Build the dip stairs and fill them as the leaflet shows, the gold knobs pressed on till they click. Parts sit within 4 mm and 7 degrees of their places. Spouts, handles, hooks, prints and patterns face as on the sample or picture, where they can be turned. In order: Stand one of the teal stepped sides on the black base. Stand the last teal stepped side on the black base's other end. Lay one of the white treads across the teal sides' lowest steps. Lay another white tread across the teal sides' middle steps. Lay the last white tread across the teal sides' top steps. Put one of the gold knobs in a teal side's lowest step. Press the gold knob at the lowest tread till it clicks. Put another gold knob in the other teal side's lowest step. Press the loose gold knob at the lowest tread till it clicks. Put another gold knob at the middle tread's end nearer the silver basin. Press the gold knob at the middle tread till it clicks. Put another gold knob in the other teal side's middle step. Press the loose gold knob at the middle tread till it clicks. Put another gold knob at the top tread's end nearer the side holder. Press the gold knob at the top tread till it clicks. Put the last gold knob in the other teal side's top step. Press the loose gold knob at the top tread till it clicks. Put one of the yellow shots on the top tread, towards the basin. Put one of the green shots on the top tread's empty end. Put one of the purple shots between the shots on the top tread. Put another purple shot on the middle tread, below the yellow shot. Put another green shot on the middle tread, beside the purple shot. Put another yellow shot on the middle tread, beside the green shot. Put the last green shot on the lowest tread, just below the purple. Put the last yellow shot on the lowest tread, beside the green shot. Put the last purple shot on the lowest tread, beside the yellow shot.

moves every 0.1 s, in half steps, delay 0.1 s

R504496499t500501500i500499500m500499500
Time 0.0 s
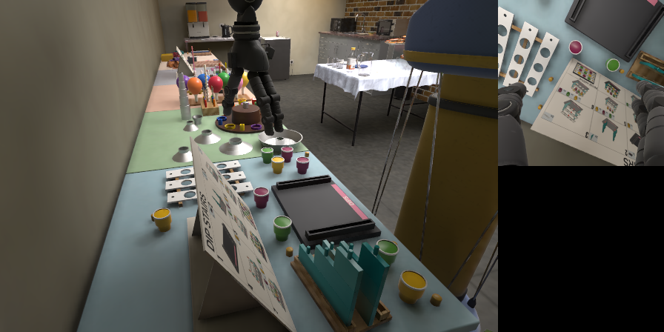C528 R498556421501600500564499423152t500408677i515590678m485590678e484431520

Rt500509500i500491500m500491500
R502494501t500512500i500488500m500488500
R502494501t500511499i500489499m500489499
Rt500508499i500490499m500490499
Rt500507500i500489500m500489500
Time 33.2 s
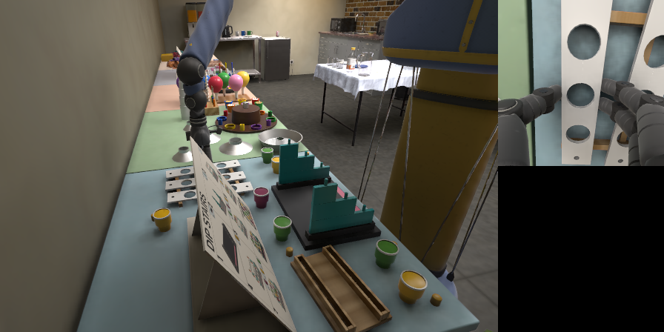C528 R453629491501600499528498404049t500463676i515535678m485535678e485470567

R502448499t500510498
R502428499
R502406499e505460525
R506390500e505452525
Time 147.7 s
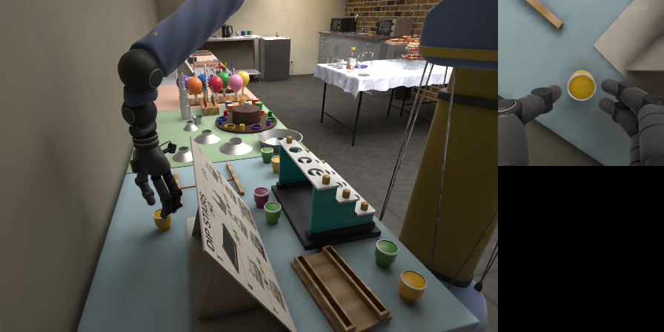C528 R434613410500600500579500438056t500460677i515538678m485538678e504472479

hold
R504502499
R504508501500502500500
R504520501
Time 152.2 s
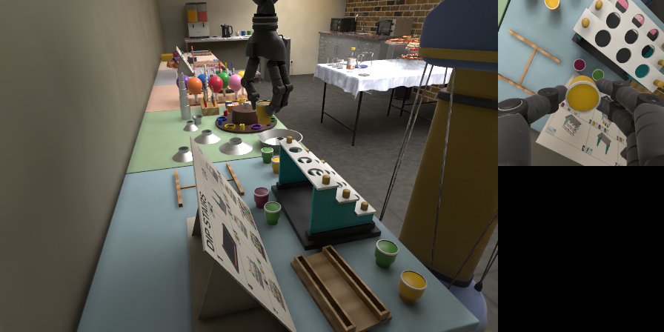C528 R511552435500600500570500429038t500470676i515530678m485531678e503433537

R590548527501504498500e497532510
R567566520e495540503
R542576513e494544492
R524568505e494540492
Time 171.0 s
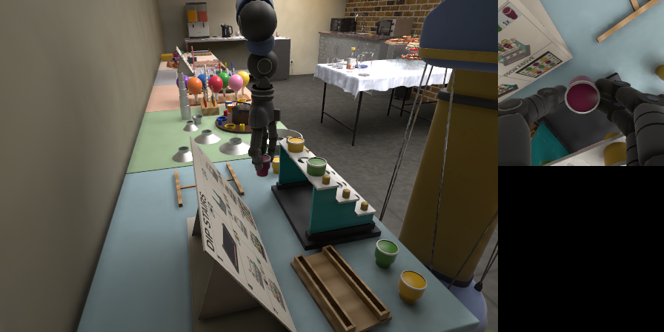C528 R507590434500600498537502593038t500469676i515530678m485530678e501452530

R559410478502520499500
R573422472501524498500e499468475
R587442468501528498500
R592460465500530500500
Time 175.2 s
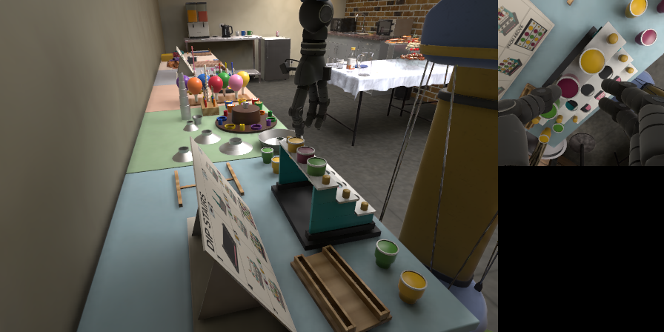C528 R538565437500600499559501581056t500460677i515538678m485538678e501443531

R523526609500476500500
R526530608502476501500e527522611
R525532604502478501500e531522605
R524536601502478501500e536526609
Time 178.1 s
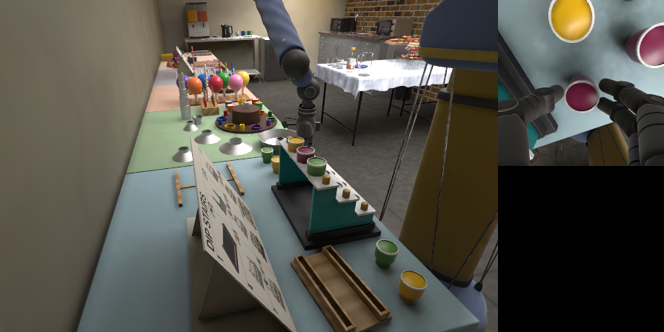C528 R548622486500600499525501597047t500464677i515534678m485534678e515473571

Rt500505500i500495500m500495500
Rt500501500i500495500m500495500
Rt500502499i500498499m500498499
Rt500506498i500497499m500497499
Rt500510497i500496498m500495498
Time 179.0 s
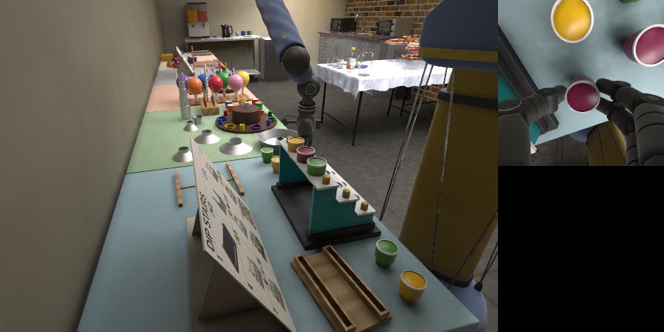C528 R548618486500600499525501597038t500469676i515530678m485530678e515472572

R502408494500498500500i500494499m500494499
R502398486500496500500
R502398473502492501500
R503400457502486499500
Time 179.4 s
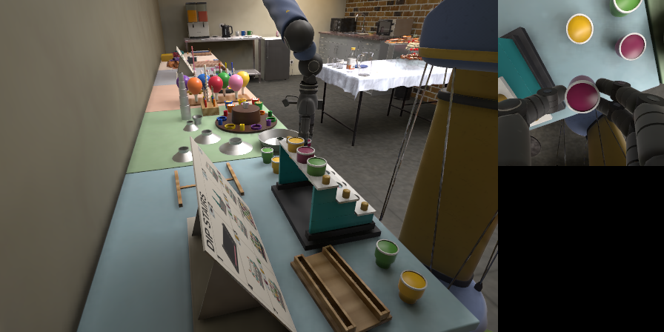C528 R548599485500600498523502597038t500469676i515530678m485530678e517465577

R500412437502480499500e473468452
R501424421502476501500e463468428
R501444408500472500500e460472411
R501458400500468500500
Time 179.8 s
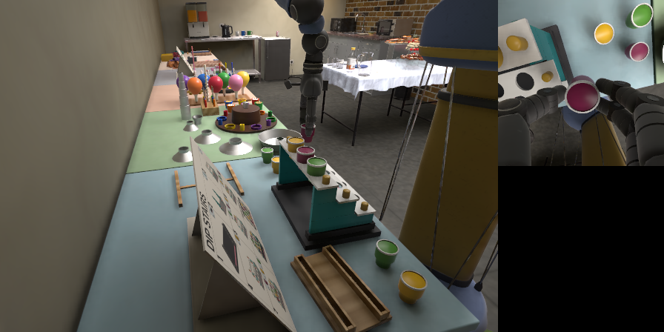C528 R547582471500600499508501600038t500469676i515530678m485530678e512458567

R502474398500466500500
R502484398500466500500
R502516417500472500500
R501538440499482502500
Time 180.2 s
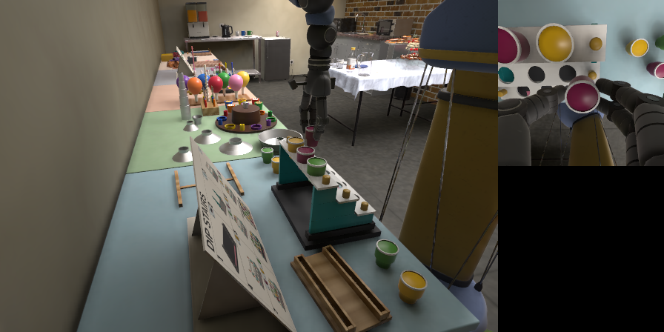C528 R547578450501600499484501599038t500469676i515530678m485530678e503455543

R503540470498490501500
R503530490e501518496
R504514501e502504507
Re502500509
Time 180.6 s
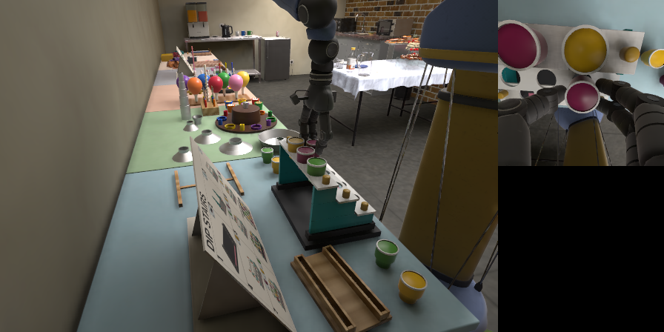C528 R547586444501600498478502597038t500469676i515530678m485530678e501459533

hold
hold
R502502501
R502510501
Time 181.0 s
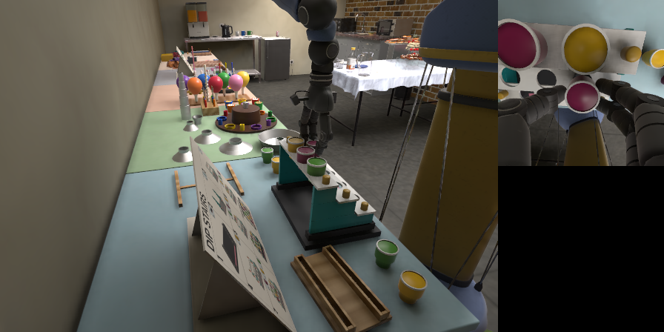C528 R547587444500600498478502597038t500469676i515530678m485530678e501459533

R502514501
R502516501
R504518501
R504520499
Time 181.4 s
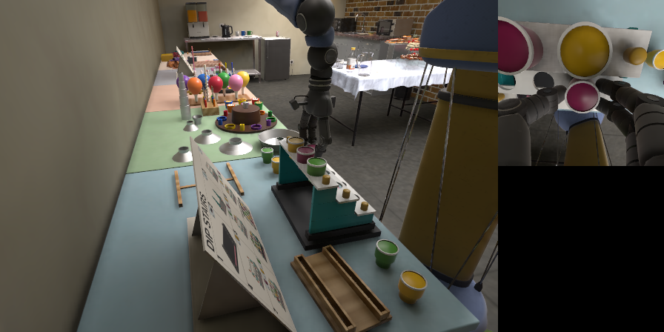C528 R547590444500600498478502598038t500469676i515530678m485530678e501461533

R504520499
R502516501
R502508501
hold
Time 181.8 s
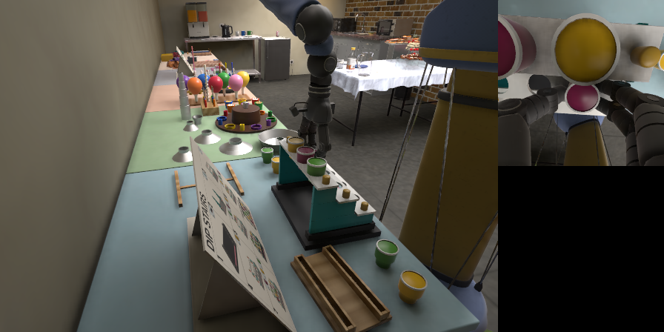C528 R547595444500600498478502598038t500469676i515530678m485530678e501464532

hold
Rt500505499i500496499m500495499
R502496499t500502500i500499500m500498500
Rt500499500i500501500m500501500
Rt500498500i500502500m500502500
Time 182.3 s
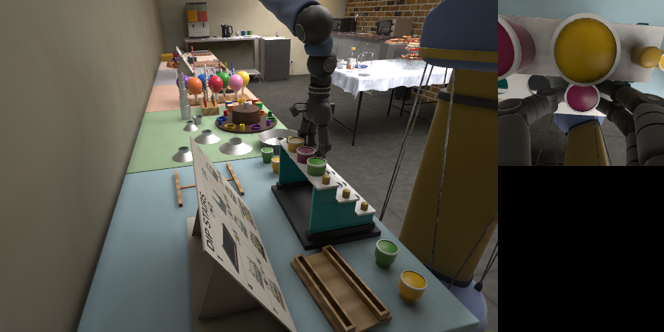C528 R547594444500600498478502598040t500468677i515530678m485530678e501464532

Rt500497500i500503500m500504500
Ri500503500
R504494499
R504484499t500499500
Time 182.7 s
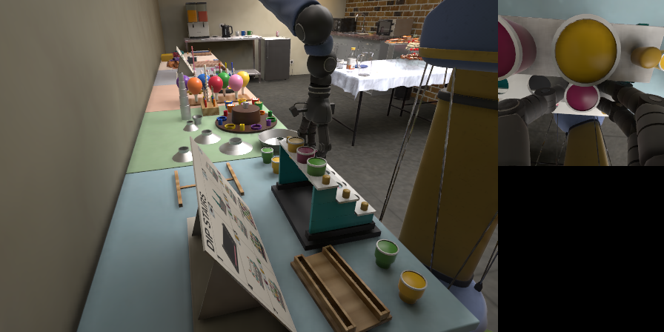C528 R547594444500600498478502598046t500465677i515533678m485533678e501464532

R502470501t500496500i500504500m500504500
R501448502t500495500i500505500m500505500
R500430508i500504500e503458526
R488424532502504501500
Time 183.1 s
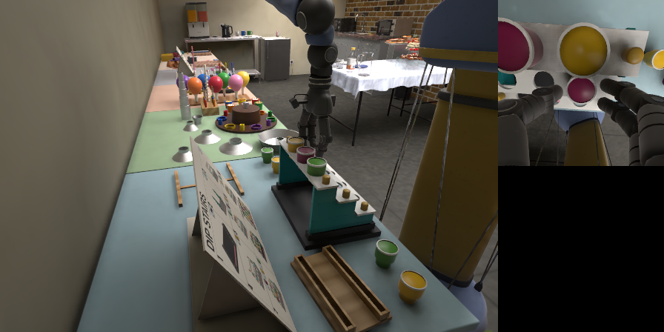C528 R547587445500600498478502598053t500462677i515537678m485537678e501461534

R475432561502508499500
R463462587501510498500
R457492600500512500500
R454510605502512501500e548504631
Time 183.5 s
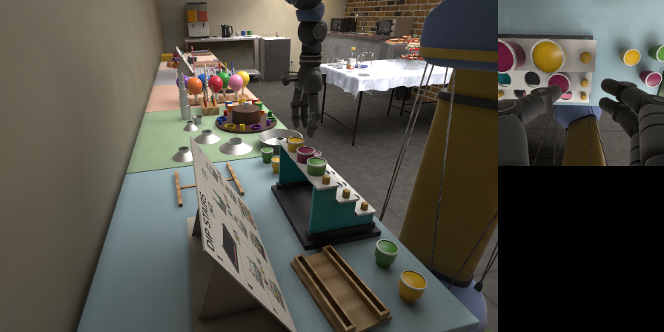C528 R540576458501600498483502599056t500460677i515538678m485539678e506454552

R452512603502512501500e554500625
R453510599502512501500
R457512602502512501500
R457518600502512501500
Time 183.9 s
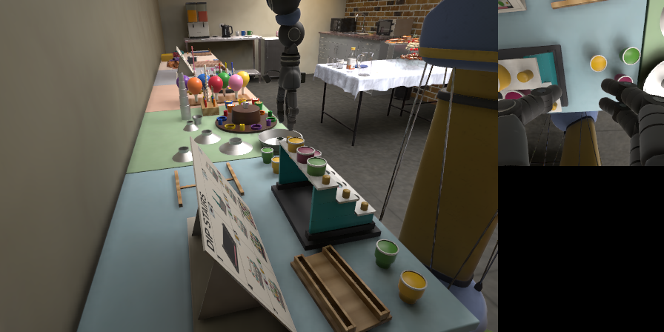C528 R530579480501600498492502600056t500460677i515538678m485539678e517454578

R458528598502512501500
R461542588502510501500
R466556578499510502500
R473570563499508502500
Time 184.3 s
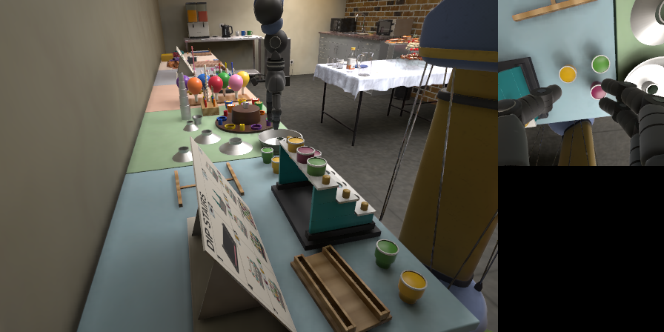C528 R521587500501600499500501600056t500460677i515538678m485539678e529457597

R479580548501508502500
R487584529
R495580517e484510478
R500560506
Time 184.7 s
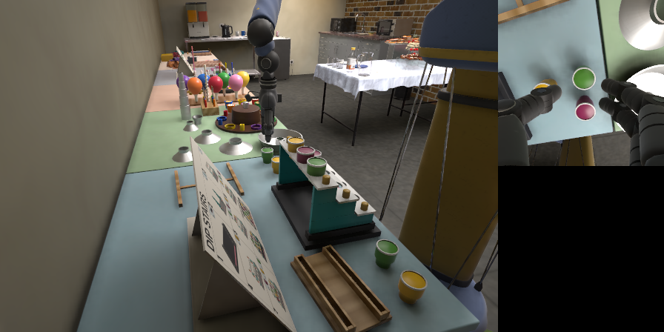C528 R516604509501600499505501600056t500460677i515538678m485539678e532460600

R501536502
R506516502
hold
hold
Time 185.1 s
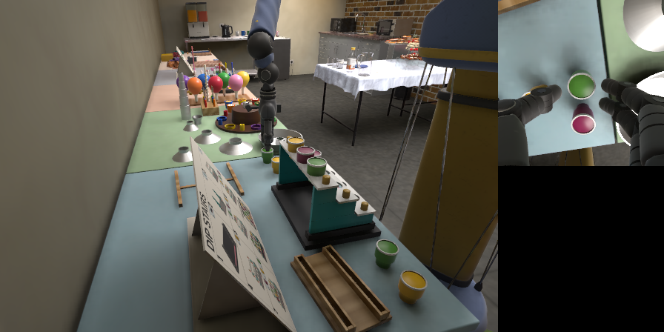C528 R516612510500600499505501600056t500460677i515538678m485539678e530461597

hold
R501504498
R501514498501500498500
R502526499
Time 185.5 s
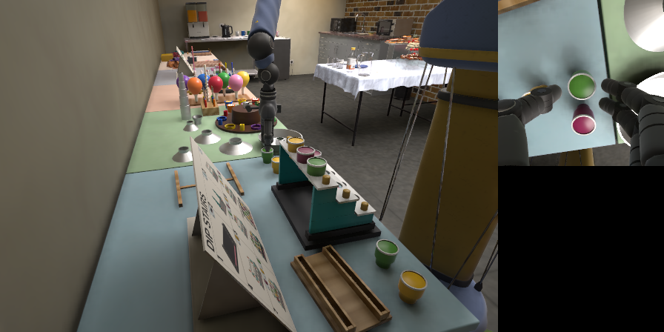C528 R516613510500600499505501600056t500460677i515538678m485539678e529461596

R502530499
R502528501
R502520501t500504500i500496500m500495500
R504510501t500505500i500495500
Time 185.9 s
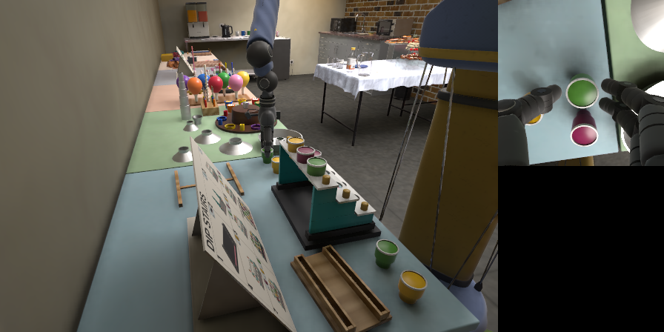C528 R516620510501600499505500600055t500461677i515538678m485538678e527463593

R504502499t500505500i500495500m500495500
Rt500505500i500495500m500494500
R502498499t500505500i500495500m500494500
Rt500505500i500495500m500494500
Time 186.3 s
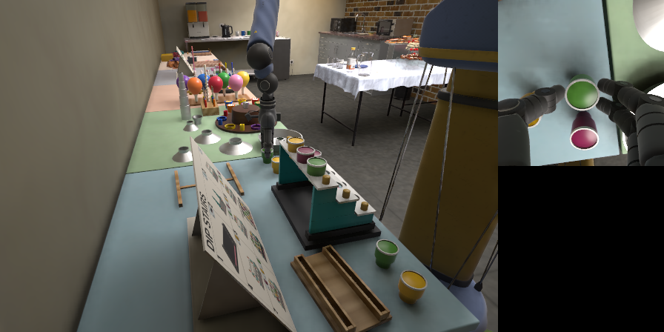C528 R516620510501600499505501600043t500467677i515532678m485532678e527464592

Rt500501500i500499500m500499500
Rt500503499i500498499m500498499
Rt500506498i500496498m500495498
R502496501t500508497i500494498m500493498
R502484501t500508498
R502468499i500494499
R504444499
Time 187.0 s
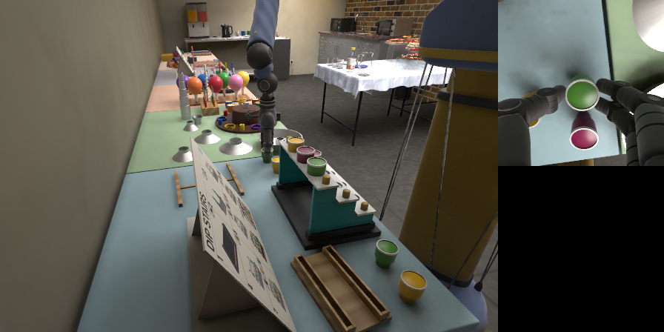C528 R516620510501600499505501600039t500469676i515530678m485530678e527463593

R504420499
R504400493
R508390486500498500500
R513392472
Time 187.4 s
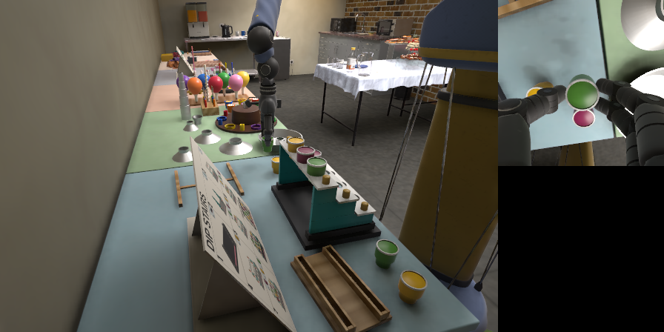C528 R516605509501600499505501600038t500469676i515530678m485530678e532460600

R519396458502496501500
R526406441502494499500
R532418428501492498500
R536432415501492498500
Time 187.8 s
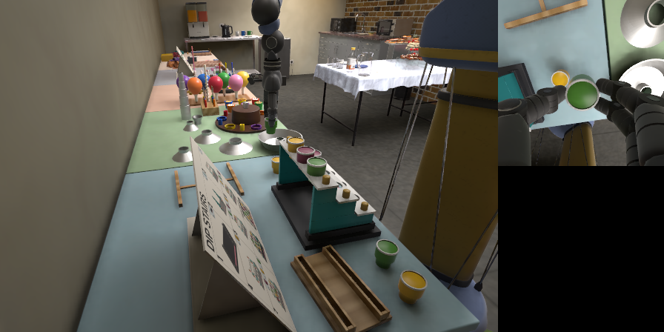C528 R519583501500600499502501600038t500469676i515530678m485530678e533457601

R540444408502492501500e442484424
R543456400502492501500e435480411
R545464399501490498500e438484406
R545468399501490498500e443486397
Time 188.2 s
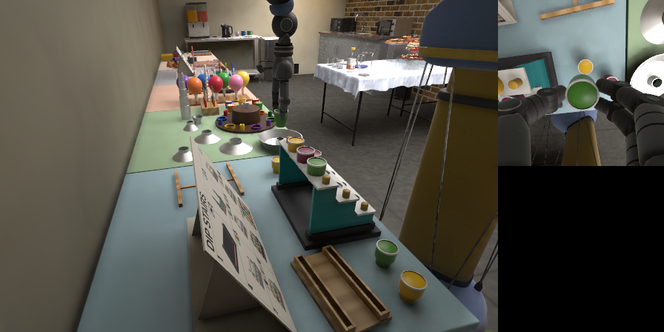C528 R527572483500600499496501600038t500469676i515530678m485530678e521454585

R547468399500490500500e446480394
R545466399498490499500e453464386
R545468401498490499500e460462383
R547470399500492500500e462470382
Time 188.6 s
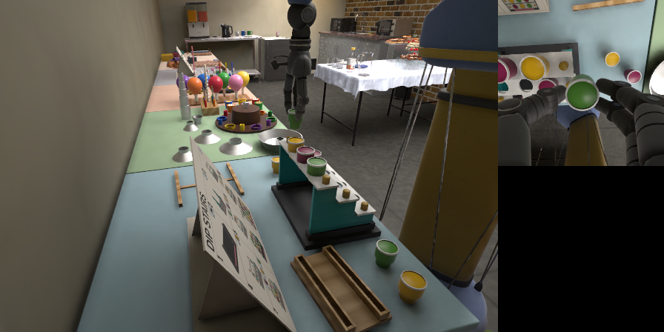C528 R536566462500600499489501599038t500469676i515530678m485530678e509449560

R547480399501492498500e469478382
R544498403499490498500e478466380
R542518410498490499500e483478384
R533546426498492499500e490514403
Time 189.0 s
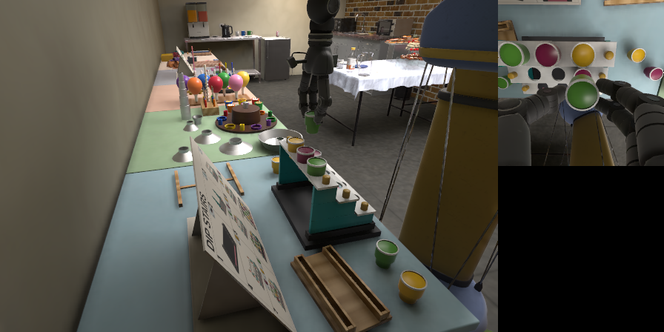C528 R545562440501600500482500598038t500469676i515530678m485530678e501441531

R527568445498494499500e493544427
R516580467e495556453
R510576482e497556476
R506562495
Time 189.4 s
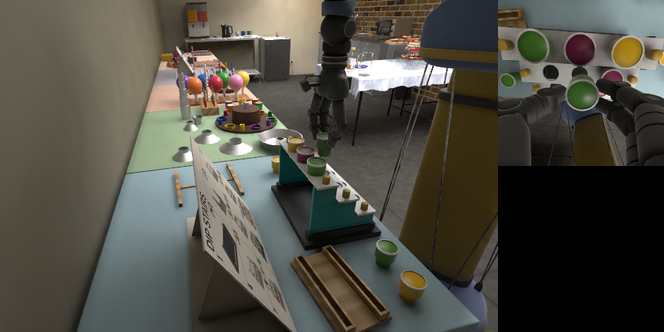C528 R550575428501600500478500598038t500469676i515530678m485530678e499446512

R504538501
R504516501e502530515
Re499520516
hold
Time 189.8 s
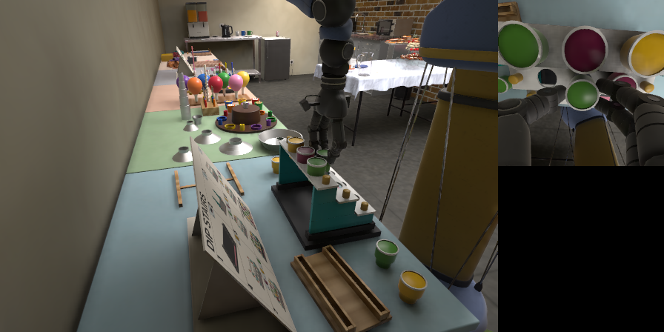C528 R551585427501600499478501598038t500469676i515530678m485530678e499454511

hold
R502502501
R500508500
R502512501
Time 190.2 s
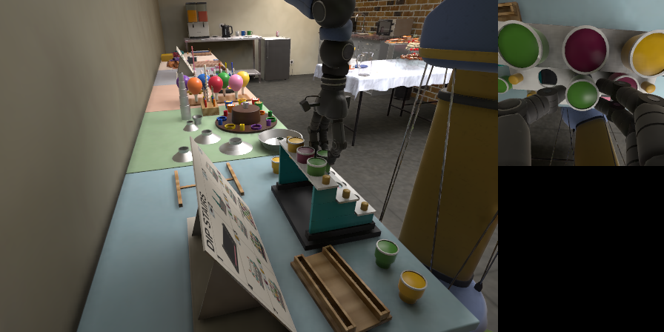C528 R551586427501600499478501598038t500469676i515530678m485530678e499455511

R502514501
R502518501
R504520499
R504518499
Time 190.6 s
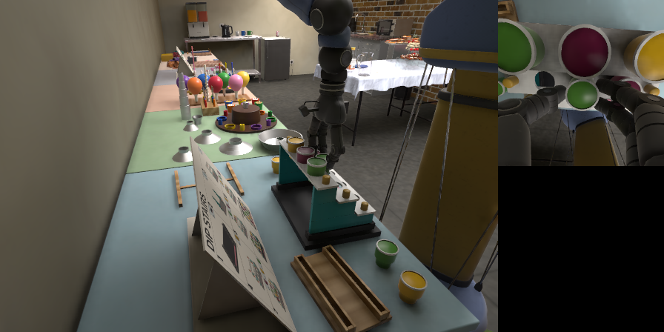C528 R550589427501600499478501598038t500469676i515530678m485530678e499458511

R502514499
R502508501
hold
hold
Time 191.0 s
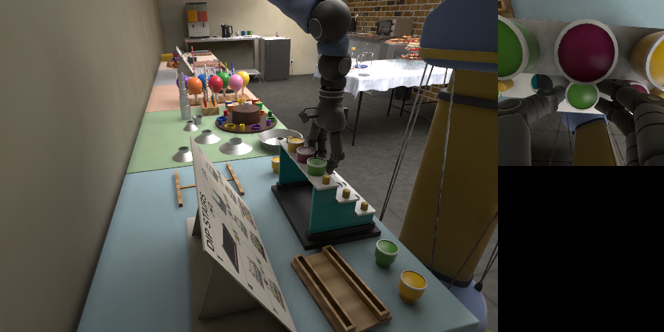C528 R550593427501600499478501598038t500469676i515530678m485530678e499460510

hold
hold
R502494499t500505499i500496499m500496499
R502492499t500502500i500499500m500498500
Rt500499500i500501500m500501500
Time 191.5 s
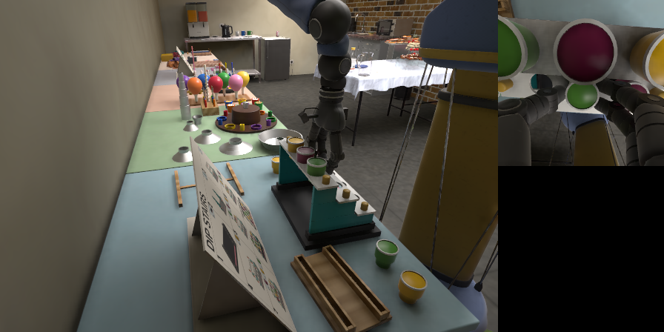C528 R550593427501600499478501598039t500469676i515530678m485530678e499460511

Rt500498500i500502500m500502500
Ri500502500m500502500
Rt500499500m500502500
hold
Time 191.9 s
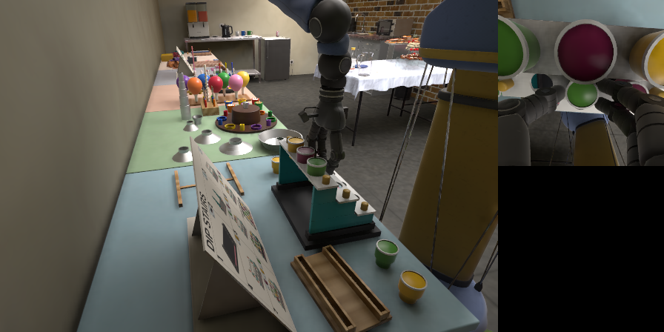C528 R550592427501600499478501598043t500466677i515532678m485532678e499460511

R504488499
R504476499
R503456497t500494500i500505500m500506500
R505434491
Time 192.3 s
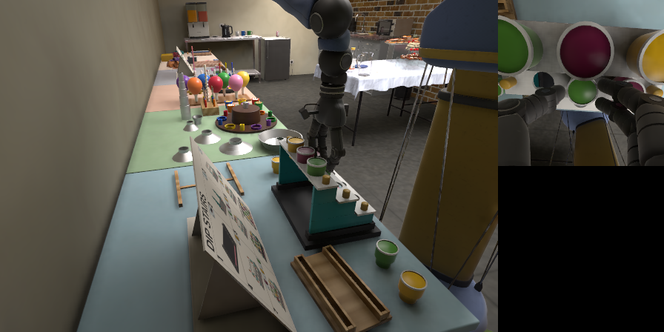C528 R551589427501600499478501598044t500466677i515533678m485533678e499459511

R517438465i500505500e499462468
R532464430502502501500
R542492404
R543508394
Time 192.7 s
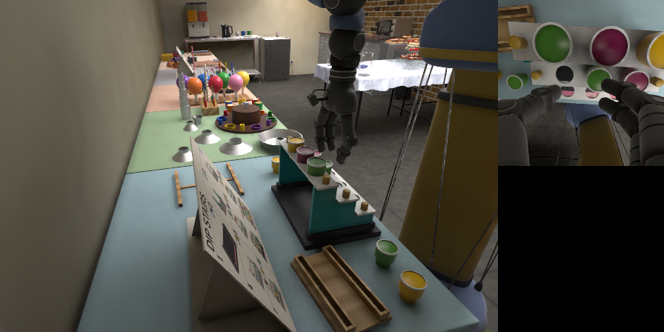C528 R555580417501600499479501598055t500461677i515538678m485538678e499452503

R543516394500502500500e518520386
R544520396e520516391
R544518396498502501500
R546518397
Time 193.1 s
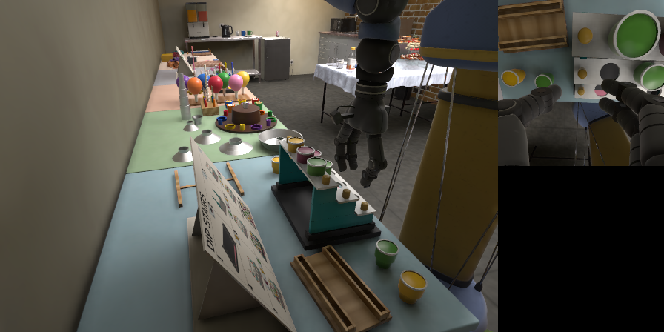C528 R563584395501600500480500598056t500460677i515538678m485538678e503455477

R544518396498502501500
R543518394
R542520396499504502500
R543524398499504502500e548522404
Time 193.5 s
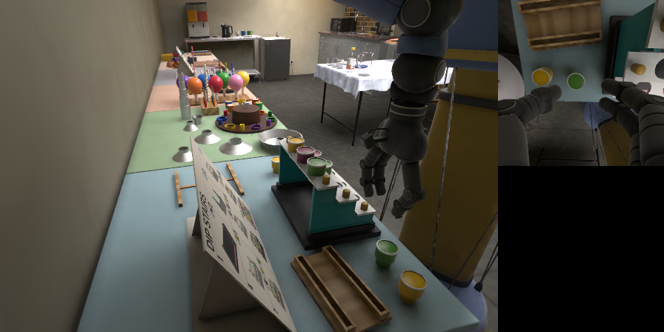C528 R571588372501600500481500598056t500460677i515538678m485538678e511460454

R541536406
R536552417
R527570439
R516578461
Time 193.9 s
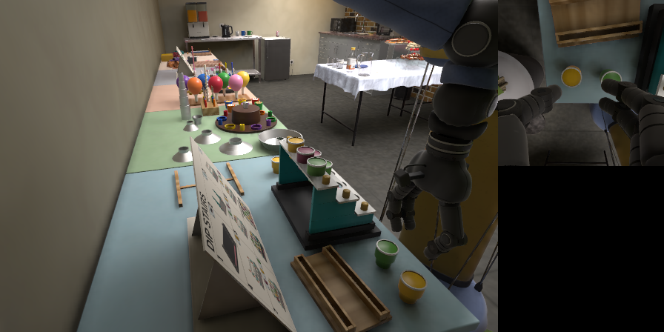C528 R579598353500600500483500599056t500460677i515538678m485538678e521466435

R510570480
R504548495
R504526501
R502508501
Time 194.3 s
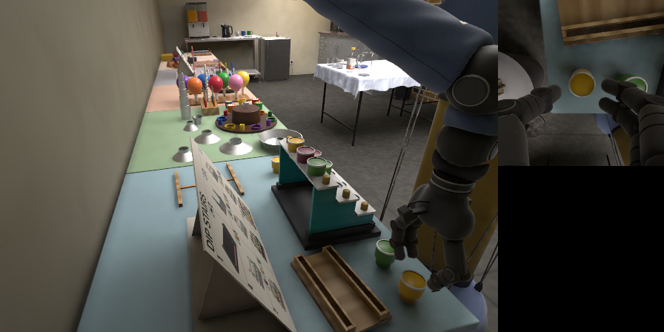C528 R580611349500600500483500599056t500460677i515538678m485538678e526476430

hold
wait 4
R502498501
hold
hold
